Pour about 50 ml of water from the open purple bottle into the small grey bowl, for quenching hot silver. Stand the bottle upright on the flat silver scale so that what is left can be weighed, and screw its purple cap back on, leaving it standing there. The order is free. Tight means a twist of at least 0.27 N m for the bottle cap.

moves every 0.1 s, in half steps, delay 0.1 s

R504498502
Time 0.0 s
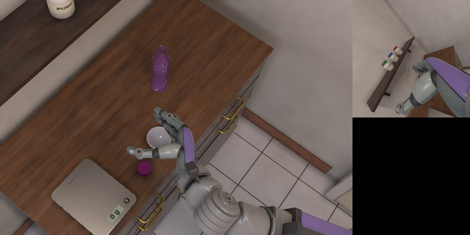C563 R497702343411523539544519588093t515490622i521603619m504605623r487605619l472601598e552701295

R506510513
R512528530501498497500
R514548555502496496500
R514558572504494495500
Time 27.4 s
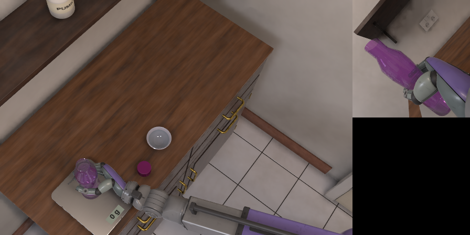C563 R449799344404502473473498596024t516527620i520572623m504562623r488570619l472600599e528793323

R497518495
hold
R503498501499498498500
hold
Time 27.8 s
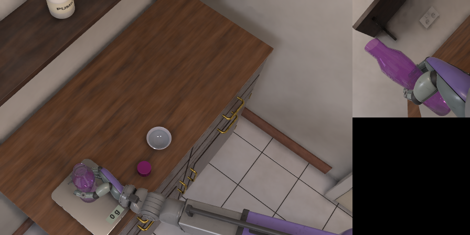C563 R448802343404502473472497596024t516527620i520572623m504562623r488570619l472600599e526796322

hold
hold
R504502499501500502500
R506508498
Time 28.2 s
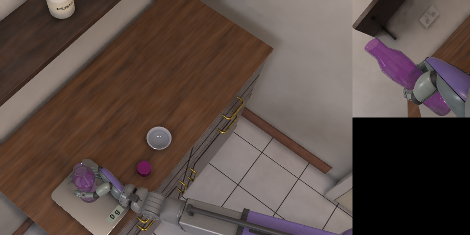C563 R448802343404503472472498596024t516527620i520572623m504562623r488570619l472600599e526796323

R504512499
R503510501t501511497i500493499m500496498l500499500
R503504501t500504500i500498500m500499500r500499500l500499500
Rt500499500i500501500m500501500r500501500l500501500
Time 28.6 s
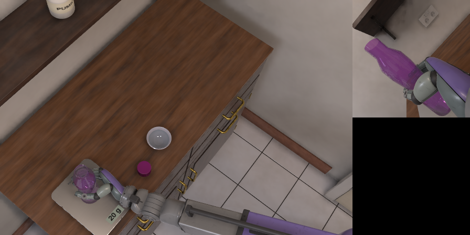C563 R449804343404502472472497596025t516527620i520572623m504562622r488570619l472600599e527798323

hold
Ri500501500m500501500r500501500l500502499
Rt500500499m500501500r500501500
Rt500498500i500503500m500503500r500503500
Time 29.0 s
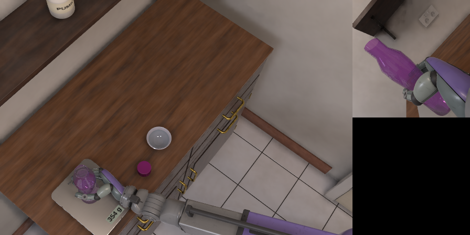C563 R449805343404502472472497596029t516525621i520574623m504564623r488571619l472601599e527798323

Rt500492501i500507500m500509500r500507500
Rt499486501i500511500m500515500r500510500
Rt499485501i500512500m500518500r500511500
Rt500486501i500511500m500516500r500512500
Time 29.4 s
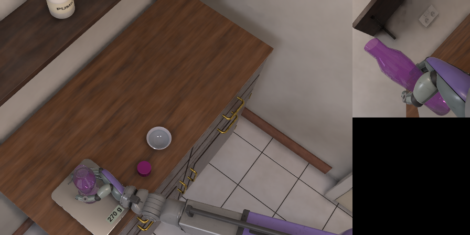C563 R449805343404502472472497596050t515515621i520583623m504576623r488580619l472602598e527798323

Rt500488501i501510499m500514500r500511500
Rt500492500r500508500
Rt500497500i500503500
Ri500499500
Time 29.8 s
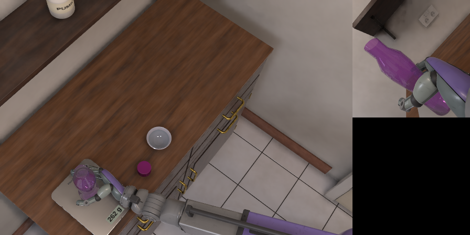C563 R449805343404502472472497596077t515501622i521594622m504592623r488592619l472602598e527798323

Rt500501500
hold
hold
hold
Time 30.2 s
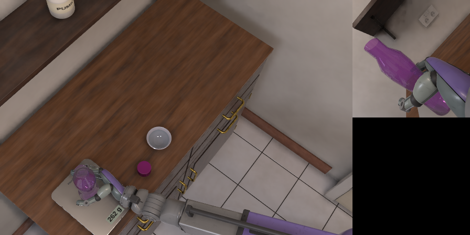C563 R449805343404502472472497596076t515502622i521593622m504593623r488593619l472602598e527798323

hold
hold
hold
R522494507t500498500i500502500m500503500r500503500
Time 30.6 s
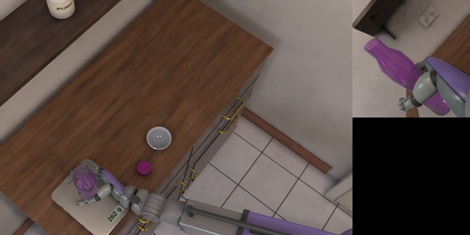C563 R449805343404502472472497596076t515502622i521593622m504593623r488593619l472602598e527798323

R542492513t500499500i500501500m500501500r500501500
R566492521502502499500t500496500i500503500m500504500r500504500
R577492523503502498500t500497500
R580496527511504488500t500495500i500505499m500506500r500505500
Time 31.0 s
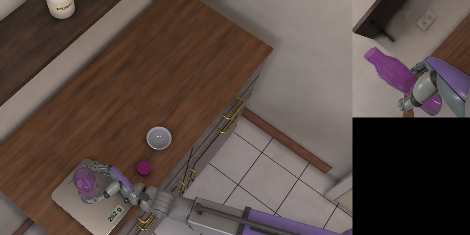C563 R457804345404503472472497596081t515499622i521595622m504596623r488596620l472602598e533797324

R572500530516506477500r500504500
R552504525522506469500
R538502521523504466500
R527502516525502465500
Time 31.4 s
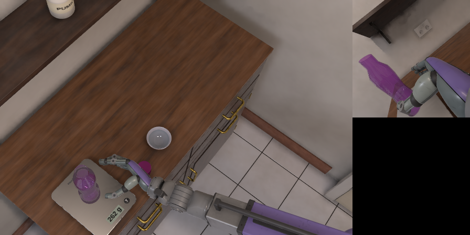C563 R469805351405520477474490596089t515495622i521599620m504600623r487601620l472602598e545793326

R527502516525502465500
R526502514526500466500
R524502515523498466500
R521500515521496467500
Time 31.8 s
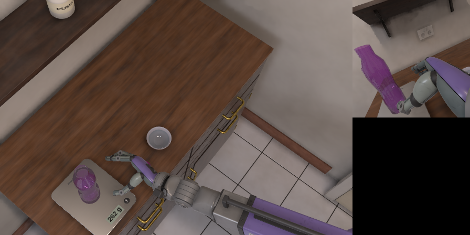C563 R474807353412544483472481594089t515495622i521599620m504600623r487601620l472602598e548785327

R518500512521494467500
R519500511521492467500
R520502513520490468500
R520502513519488466500
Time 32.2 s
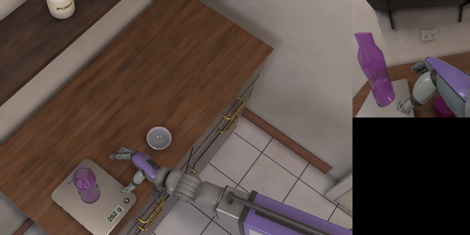C563 R478808356425565487463475590089t515495622i521599620m504600623r487601620l472602598e549779328

R520502513520488465500
R520502513520486465500
R520502513520484465500
R519502514518484465500
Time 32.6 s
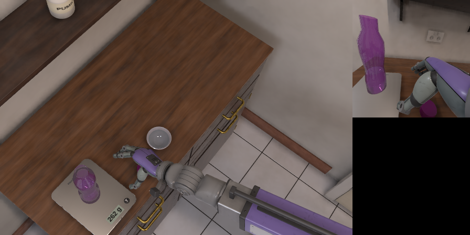C563 R482809359442581491450473582089t515495622i521599620m504600623r487601620l472602598e549773330

R519504514516482466500
R520504516516482466500
R521504515513480465500
R521504515511480466500
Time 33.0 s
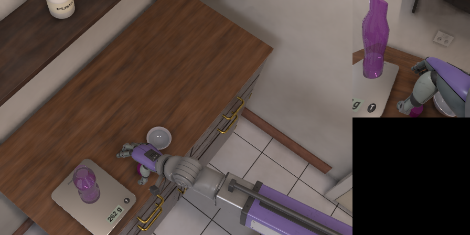C563 R486811361463593495435478573089t515495622i521599620m504600623r487601620l472602598e547768333

R521506515510478467500
R520506513509478470500l500499500
R519504514509480473500l500499501
R519504514506482477500l500498501
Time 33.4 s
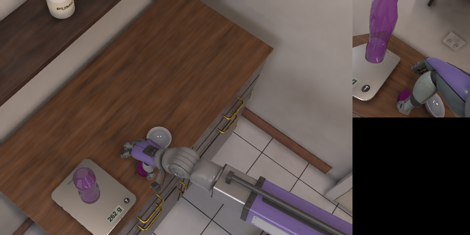C563 R491812364483599497422489562089t515495622i521599620m504600623r487601620l472601598e545764338

R519506514504484481500l500498501
R518504512503486483500l500498501
R517504511502490484500
R512502507501492490500
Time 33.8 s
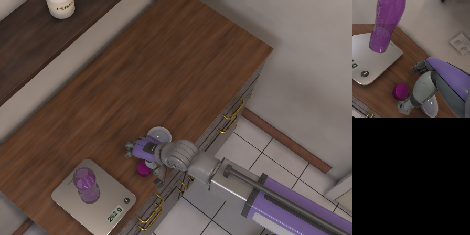C563 R494814366496600500415497553089t515495622i521599620m504600623r487601620l472599600e543762342

R507500503l500499501
hold
hold
hold
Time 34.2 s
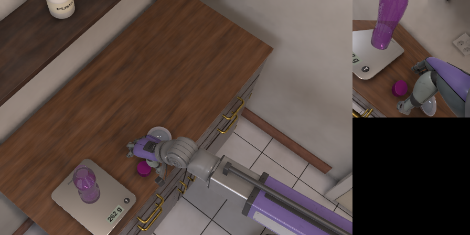C563 R495814367500600500414500551089t515495622i521599620m504600623r487601620l472598600e543761343

Rl500501500
Rt500498500i501501500m501501500r500490501l500498501
Rt500497500i502503499m502502500r500462496l501481505
Rt500496500i502504499m502504500r502444480l506453498
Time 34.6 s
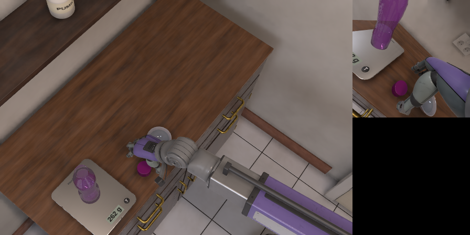C563 R495814367500600500414500551091t515494622i522600620m504601623r487595620l472597601e543761343

Rt500497500r504446462l508443479
Rt500498500r505468463l508458468
Rl505481476
Rl503494487
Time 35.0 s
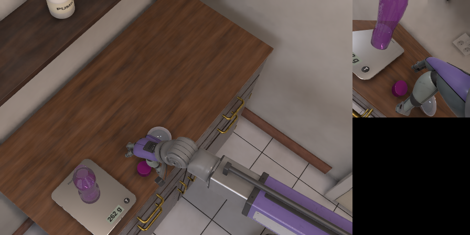C563 R495814367500600500414500551093t515490622i523603619m506604623r491533583l480536581e543761343

Ri500499500r500499497l502498493
R503508501t500504500i500496501m501497500
R502522499t500506500m501495500
R500536500t500508500i500494502m500492500
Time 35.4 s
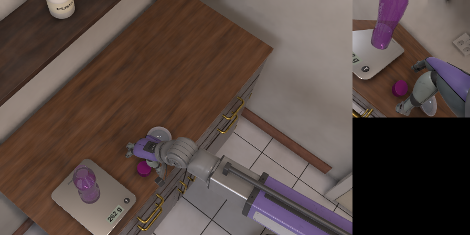C563 R495815367499600500414500551093t515492622i523601620m506603623r491531578l481533571e543762343

R500542500t500504500i500493502m500491500
R503542501t500505500m500490500
R503538501t500507500i500493502m500491500
R503532501t500510500i500492502m500491500
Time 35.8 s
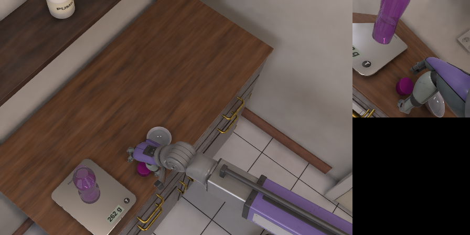C563 R495823367500600499414500551078t515499622i523594622m506592623r491531578l481533571e542768343

R503526501502500499500t500510500i500491501m500496500
R502518499t500503500i500498500m500500499
Rt500510500i500494501m500494499r500499498l501499498
Rt500497500i500501500m500498500r500500499l501500500
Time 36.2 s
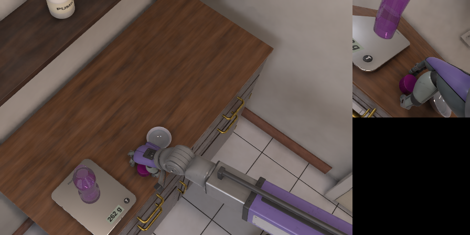C563 R495828367500600500414500551062t515509622i523586623m506586623r491531578l481533571e542773343

Rt500499500i500498500m500498500
Rt500501499i500496499m500497500r500500501
Rt500507500i500493500m500493500
Rt500510500i500492500m500490500
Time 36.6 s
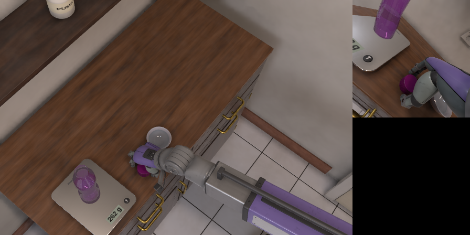C563 R495828367500600500414500551055t515511622i523581623m506582623r492531578l482533570e542773343

Rt500510500i500491500m500489500
Rt500508500m500489500
Rt500495500i500492500m500500499
Rt501508498i500492499m500494498r500500498l501500499
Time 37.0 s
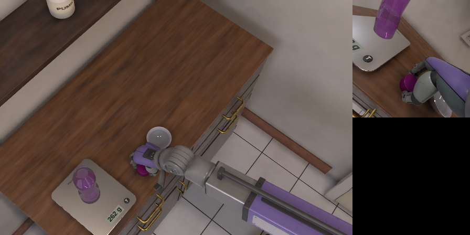C563 R495828367500600500414500551040t515518623i523573623m506572624r492531579l482533570e542773343

Rt502526492i499486497m499487495r500499496l501499496
Rt504535488i498485496m499484494
Rt503528491i498487497m500488496r500499496l502499496
Rt502529491i498483497m500484495r500499496l502500496
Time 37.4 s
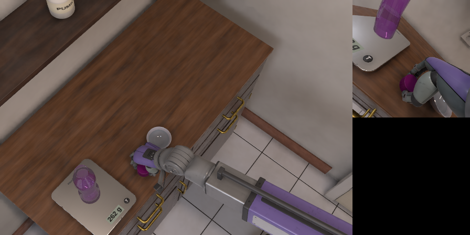C563 R495828367500600500414500551036t516519622i524571623m505570622r492530575l482532567e542773343

Ri498482496r500499496l501500496
Rr500499496l501499496
R503498501i498483496r500499496l500499496
Rt502530490r500499496l500500496
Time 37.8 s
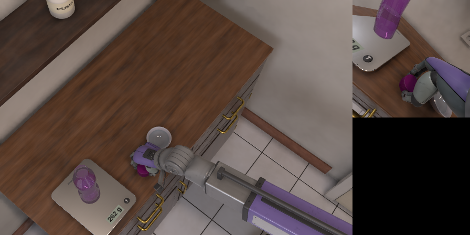C563 R495828367500600500414500551036t516518622i524570623m506570623r492529571l484531562e542773343

R503496501r500499496
R501492502r500499496l500500498
R501482502
R503470501r500500497
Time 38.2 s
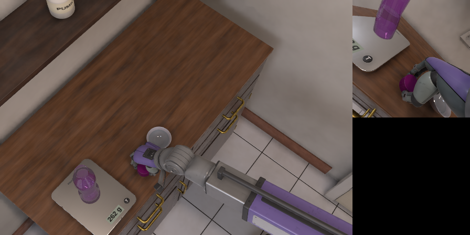C563 R495827367500600500414500551036t516518622i525570623m506570623r492528566l483531558e542773343

R502458499
R502454499
R500458500
R503474501
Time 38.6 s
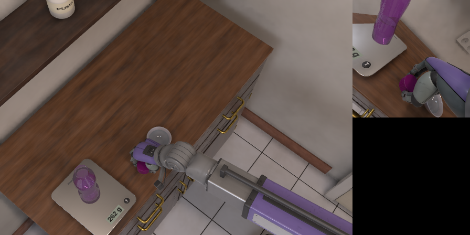C563 R495820367500600500414500551036t516518622i525570623m506570623r492528565l483531557e542767343

hold
hold
hold
hold
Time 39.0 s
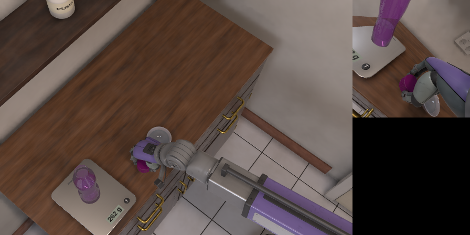C563 R495818367500600500414500551036t516518622i525570623m506570623r492528565l483531557e542764343

R495478496500492500500
R488456493500482500500
R481434489498470501500
R478424488498464501500t502532489i497482496m500483494r500501498
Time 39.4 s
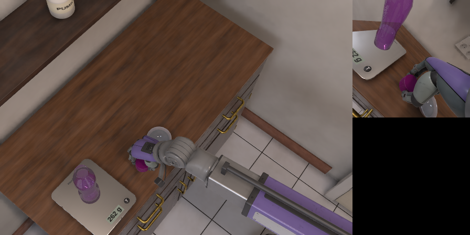C563 R494813366500600500410500545036t516518622i525570623m506570623r492528565l483531557e541762343

R476416485498460501500
R476410485500460500500t503536487i497480495m500481493
R473406484500458500500t504539484i497478494m499479491
R473404484500456500500t504541483i497477494m499478491
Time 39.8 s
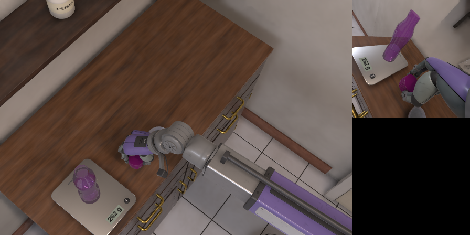C563 R489797363500600500402500520036t515518622i524570623m507570623r492529564l483531557e538749347

R473406484498456501500
R473406484498458501500i496477493
R471406485498458501500
R470406484498458501500
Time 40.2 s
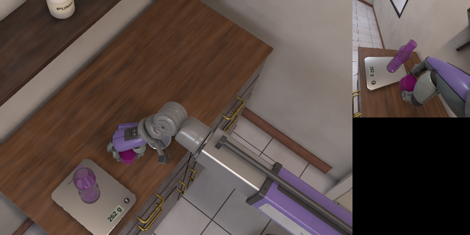C563 R483780360500600501400500492036t515518622i525569623m507569623r492529564l483531557e532735351

R466414481498458501500
R460426476497458499500
R447446470499460498500
R438466464500464500500
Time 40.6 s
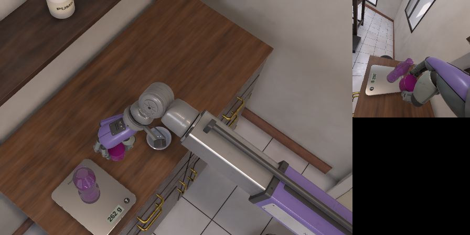C563 R476765356500600500406500465036t515518622i524569623m507569623r492529564l483531557e523721356

R432486461500470500500
R434500462498474501500
R442508466498480501500
R451508470498484501500
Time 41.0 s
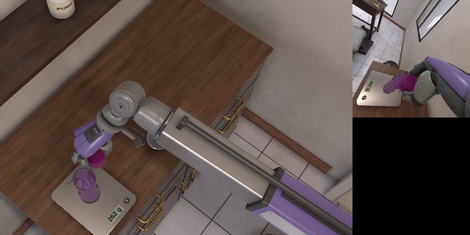C563 R463763349501600500415500447036t515518622i524569623m507569623r492529564l483531557e508717355

R460508476498486501500
R471506481501490502500t504534488i497481496m499482493r499500498l501500499
R483502489501494502500t503530490i497484496m499485494
Rl501500500
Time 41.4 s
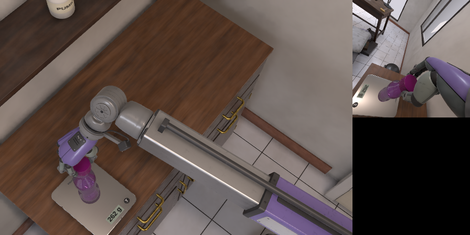C563 R455765344500600500420500440036t516518622i524570623m506569623r492529564l483531556e498719353

Ri497483496m500484494
hold
hold
R503506498
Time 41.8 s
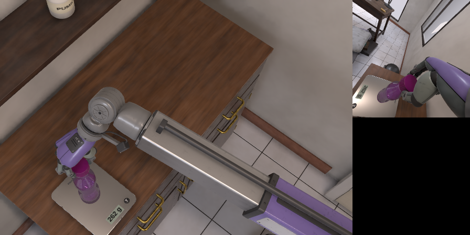C563 R454764344500600500420500440036t516518622i524570623m507569623r492528563l483531556e497719352

R503514498
R503522498
R503524501
R503524501
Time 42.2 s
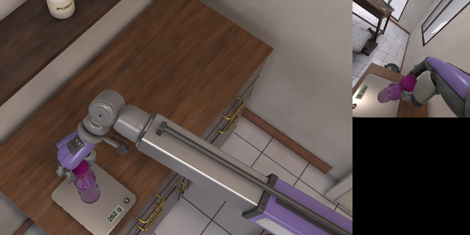C563 R454768343500600500420500440036t516518622i524570623m507569623r492528563l483531556e497721352

R503524501
R504522499
R504520499
R503518501
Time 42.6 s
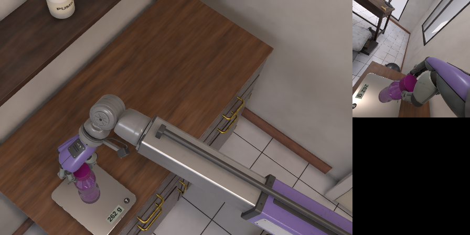C563 R454773343500600500420500440036t516518622i524570623m507569623r492528563l483531556e497726352

R503516501500502500500
R503516501500514500500t503534488i498481495m499483493
R501514502499532498500t504538486i498479495m499481492
R502514503499558498500t504541483i497476493m499479491
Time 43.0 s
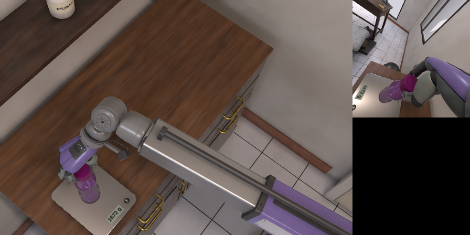C563 R455774343499600500417499444036t515518622i524569623m507569622r492528563l483531556e497727352

R502514503500578500500
R504514502502590499500
R502514503502594499500
R502514503500596500500
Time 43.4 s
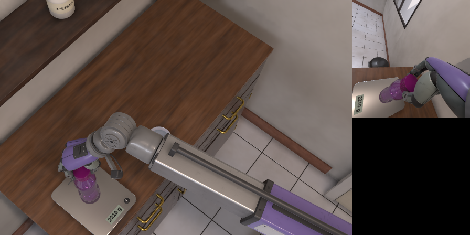C563 R454774344500600500400500491036t513518622i524569623m507569622r492528563l483531556e504727342

R504514502500596500500
R504514502502594499500
R504514502502594499500
R504514502502596499500
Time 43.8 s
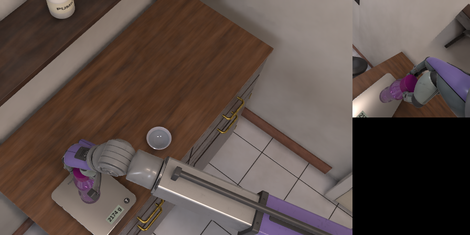C563 R455774344500600499413500549036t513518622i524569623m508569622r492528563l483531556e505728328

R504514502501596497500
R504514502501596497500
R504514502501596497500
R504514499501594497500
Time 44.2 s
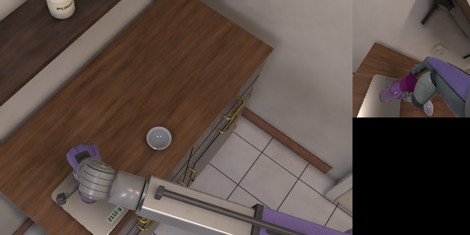C563 R455774345499600500458500591036t513518622i524569623m508569622r492528563l483531556e496727317

R504514499499596498500
R504514499499594498500
R504514499499592498500
R503514498501576497500
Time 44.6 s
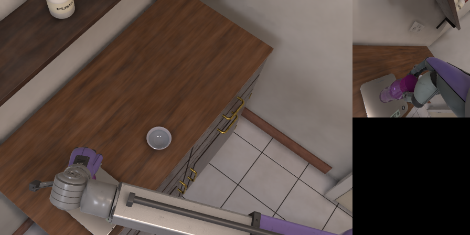C563 R456774345499600500517500599036t513518622i524569623m508569622r492528563l483531556e482727312

R502514499501556497500
R502514499498532497500
hold
hold
